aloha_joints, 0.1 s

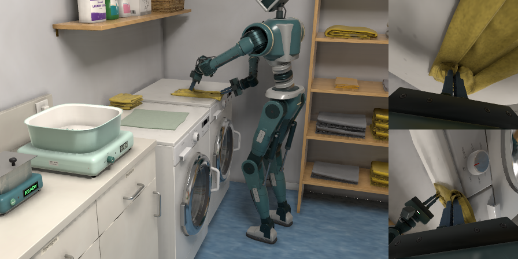R joints 65 17 -130 112 -20 -86 -144, 394 -7 23, 87 28 -41, -43 -2 -90, 3. L joints 56 18 -73 78 33 -75 -84, 584 79 40, 46 4 -89, -54 80 -25, 4. Torso joints 479. Base. Camera -1025 2336 703, 54 -77 -32, -82 -57 0
[0.985, 0.320, -1.268, 1.366, 0.582, -1.313, -1.465, 0.04, 1.127, 0.289, -2.266, 1.954, -0.354, -1.497, -2.519, 0.03, 0.479, 0.000, 0.000, 0.000]

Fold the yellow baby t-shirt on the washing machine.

[0.980, 0.314, -1.265, 1.356, 0.579, -1.311, -1.454, 0.05, 1.140, 0.277, -2.288, 1.951, -0.348, -1.502, -2.563, 0.05, 0.479, 0.000, 0.000, 0.000]
